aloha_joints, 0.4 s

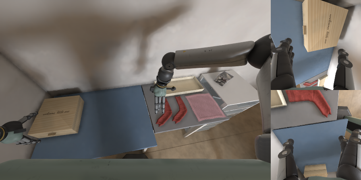R joints 101 30 -119 103 -62 7 -24, 500 -136 1054, -3 6 -100, -99 -11 3, 126, tips 0 -76 145, 23 99 132, 0 74 147, -23 103 129. L joints 88 126 -106 129 -48 -13 -86, 302 550 1078, 44 6 -89, 89 12 45, 126, tips 0 76 145, 23 -74 147, 0 -75 147, -23 -74 147. Torso joints 918. Base. Head 0 52. Camera 129 2 1637, 61 0 -79, 0 -100 0
[1.539, 2.202, -1.850, 2.247, -0.844, -0.228, -1.508, 1.00, 0.000, 0.076, 0.145, 0.023, -0.074, 0.147, 0.000, -0.075, 0.147, -0.023, -0.074, 0.147, 1.770, 0.516, -2.079, 1.806, -1.086, 0.125, -0.413, 1.00, 0.000, -0.076, 0.145, 0.023, 0.099, 0.132, 0.000, 0.074, 0.147, -0.023, 0.103, 0.129, 0.918, 0.000, 0.000, 0.000, 0.000, 0.909]

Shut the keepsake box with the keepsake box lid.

[1.536, 2.198, -1.859, 2.243, -0.833, -0.231, -1.511, 1.00, 0.000, 0.075, 0.145, 0.023, -0.073, 0.147, 0.000, -0.074, 0.147, -0.023, -0.073, 0.147, 1.767, 0.512, -2.087, 1.801, -1.078, 0.123, -0.414, 1.00, 0.000, -0.075, 0.145, 0.023, 0.103, 0.128, 0.000, 0.074, 0.147, -0.023, 0.103, 0.129, 0.926, 0.000, 0.000, 0.000, 0.000, 0.910]
